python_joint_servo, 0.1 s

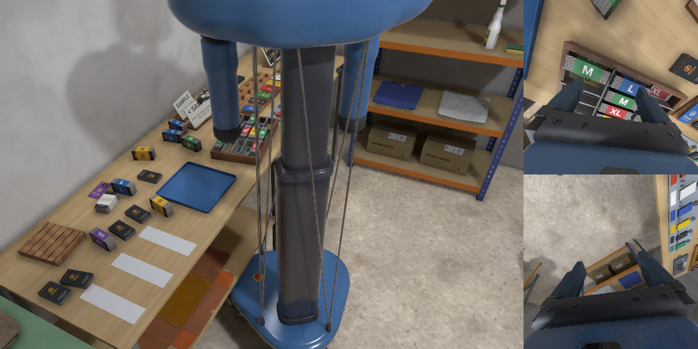R joints 20 -6 136 0 -111 33, 396 -332 251, 30 -11 -95, 78 60 18, 94. L joints 1 -3 107 0 -104 -102, 418 219 108, 0 0 -100, 98 -19 0, 94. Torso joints 790. Base. Camera -1069 241 1040, 77 -9 -63, -14 -99 -3
right.servo_j([0.353, -0.113, 2.372, 0.004, -1.932, 0.584])
right.gripper.move(0.094)
left.servo_j([0.015, -0.047, 1.863, 0.004, -1.813, -1.777])
left.gripper.move(0.094)
torso.move(0.790)
base.move(0.000, 0.000, 0.000)

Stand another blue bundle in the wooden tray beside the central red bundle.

right.servo_j([0.354, -0.112, 2.371, 0.004, -1.931, 0.583])
left.servo_j([0.197, -0.121, 1.940, 0.003, -1.817, -1.602])
left.gripper.move(0.054)
